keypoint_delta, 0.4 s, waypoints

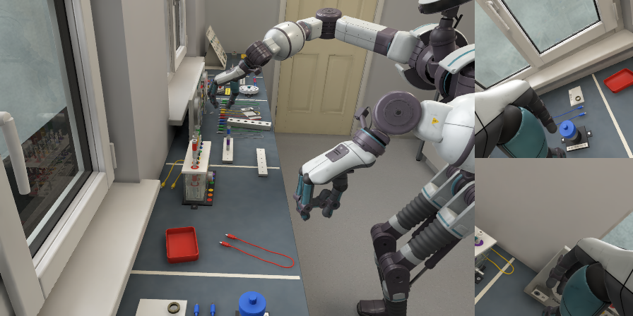R -41 544 1477, -11 99 5, -99 -11 -1, 30, tips 22 33 153, 34 83 155, 9 83 154. L 188 467 637, -1 100 -1, 96 1 28, 15, tips 22 -34 153, 23 -83 155, 9 -54 93. Base. Camera 777, 2 48 88, 100 -4 0

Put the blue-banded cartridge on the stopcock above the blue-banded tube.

R530622605508499501499499510t500500500i500500500m500500500 L499502500506499500497499498t500500500i500500500m500500500 B500500500
